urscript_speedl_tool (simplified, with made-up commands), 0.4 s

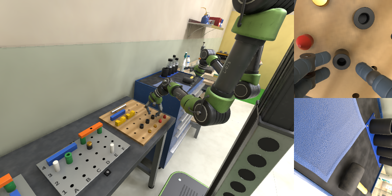R 384 345 1098, -33 67 67, -29 -74 60, 126, tips 0 -75 146, 12 74 147, -12 74 147. L 103 533 791, 0 100 0, -97 0 25, 32, tips 0 25 145, 12 -24 147, -12 -24 147. Base. Camera 1439, 5 47 88, 99 -11 0

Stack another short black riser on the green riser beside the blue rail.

right: speedl(in_tool([0.000, 0.000, 0.000, 0.00, 0.00, 0.00]), a=5)
right: rq_move(0)
right: set_thumb([0.000, 0.000, 0.000])
right: set_index([0.000, 0.000, 0.000])
right: set_middle([0.000, 0.000, 0.000])
left: speedl(in_tool([0.001, 0.000, 0.034, 0.00, 0.00, 0.00]), a=5)
left: rq_move(189)
left: set_thumb([0.000, 0.000, 0.000])
left: set_index([0.000, 0.000, 0.000])
left: set_middle([0.000, 0.000, 0.000])
set_base([0.000, 0.000, 0.000])
